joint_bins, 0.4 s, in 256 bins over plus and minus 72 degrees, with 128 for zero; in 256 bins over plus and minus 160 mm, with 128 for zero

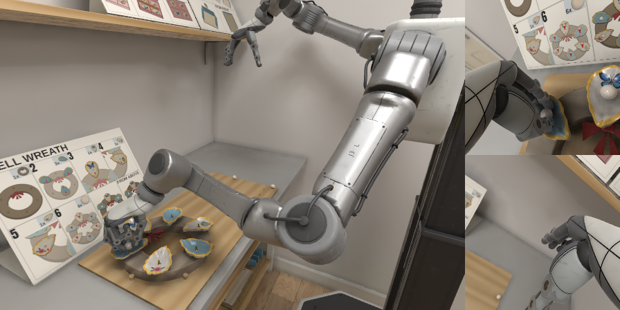R joints 103 42 -64 101 -106 95 -101, 563 16 1311, 0 0 -100, 100 0 0, 104, tips 9 -10 133, 25 112 135, 7 113 135, -11 113 131. L joints 10 43 -13 95 11 -75 63, 592 543 883, 0 1 -100, -72 -70 0, 10, tips 16 -36 134, 26 -62 136, 7 -63 135, -11 -46 60. Torso joints 844. Base. Camera 101 905 1336, 45 -82 -35, -87 -49 3

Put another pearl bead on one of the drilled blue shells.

128 128 128 128 128 128 128 255 128 128 128 128 128 128 128 128 128 128 128 128 128 128 128 128 128 128 128 31 129 137 130 129 123 129 128 124 129 128 128 128 128 128 128 128
